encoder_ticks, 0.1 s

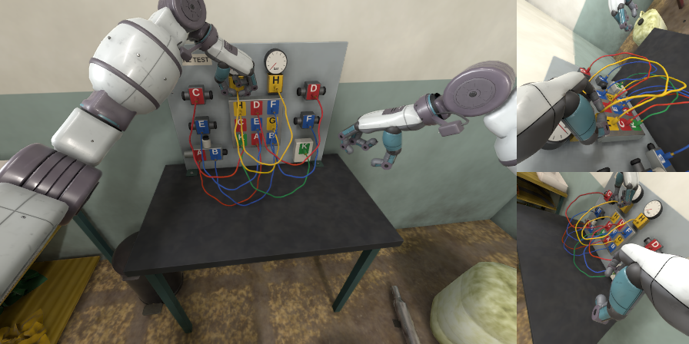R joints 86 67 -36 115 83 -68 -6, 708 -303 239, 12 2 -99, 71 70 10, 30, tips 24 23 135, 24 94 137, 9 54 93. L joints 110 19 -42 74 73 -84 -52, 932 32 343, 40 3 -91, -7 100 0, 0, tips 24 -44 133, 28 -69 135, 9 -54 93. Torso joints 315. Base. Head -3 38. Camera 255 -4 557, 79 -3 -62, -4 -100 0
3023,2805,1634,3353,2995,1271,1985,30,24,23,135,24,94,137,9,54,93,3303,2269,1574,2887,2874,1090,1458,0,24,-44,133,28,-69,135,9,-54,93,315,0,0,2048,2020,2481

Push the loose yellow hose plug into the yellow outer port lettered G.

3024,2803,1633,3351,2994,1270,1984,31,24,22,135,24,94,137,9,54,93,3306,2262,1573,2866,2872,1095,1445,0,24,-46,133,28,-66,135,9,-54,93,315,0,0,2048,2020,2481
